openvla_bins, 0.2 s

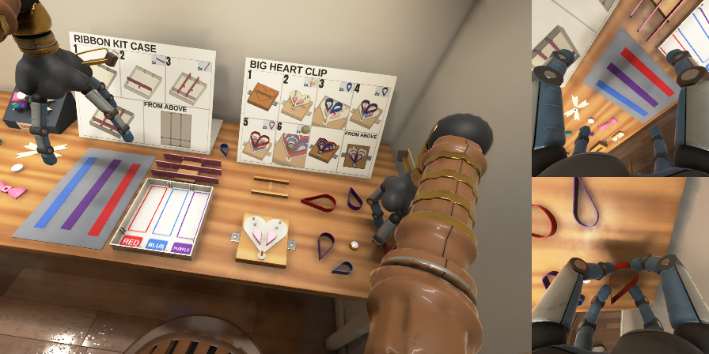R 301 127 612, -1 66 75, 65 58 -50, 47, tips 0 -28 179, 38 0 178, -1 38 179, -38 -1 178. L -437 -120 610, -8 67 74, 98 20 -6, 195, tips 0 110 179, 110 0 179, 0 -110 179, -110 0 179. Camera 569, 8 -67 -74

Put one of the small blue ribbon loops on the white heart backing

122 141 133 131 122 122 42 128 128 128 128 128 128 128 128 128 128 128 128 128 128 128 128 128 128 255 128 128 128 128 128 128 128 128 128 128 128 128
